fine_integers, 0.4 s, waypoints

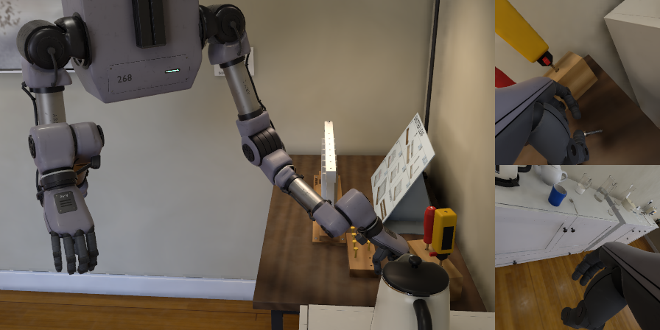R 369 -288 306, -13 -5 -99, 99 -1 -13, 44, tips 15 17 124, 23 76 125, 5 77 126, -13 77 121, -34 76 109. L 462 461 31, -1 0 -100, -59 -80 0, 7, tips 16 -30 108, 22 -62 110, 5 -43 74, -11 -40 66, -27 -38 59. Base. Camera 1323 -488 853, -79 48 -37, 53 85 -3
36916,-28841,30612,-21806,-21755,1932,4427,1539,1741,12406,2314,7632,12534,500,7705,12565,-1345,7681,12127,-3421,7629,10888,46164,46057,3050,-29834,9837,88,727,1577,-3048,10803,2224,-6207,10968,500,-4343,7396,-1131,-4003,6570,-2706,-3766,5914,0,0,0

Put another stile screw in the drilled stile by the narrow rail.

36918,-28836,30614,-21805,-21754,1931,4402,1536,1716,12406,2341,7669,12532,500,7761,12562,-1368,7677,12122,-3397,7561,10887,46183,46082,-467,-29718,10225,33,773,1571,-3055,10806,2241,-6224,10973,500,-4344,7406,-1136,-4012,6540,-2710,-3766,5922,-5,-8,1
